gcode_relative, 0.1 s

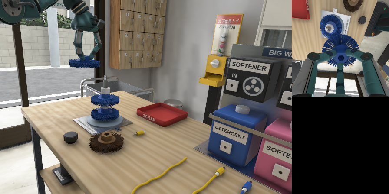R 539 228 273, -1 0 -100, -94 34 1, 28, tips 0 -20 152, 20 11 152, -20 12 152. Base. Camera 182 -497 366, 66 69 -30, 73 -68 7

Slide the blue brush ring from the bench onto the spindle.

G91 G1 X15.1 Y-13.4 Z0.8 A-0.1 B-0.2 C-2.4 S12.9
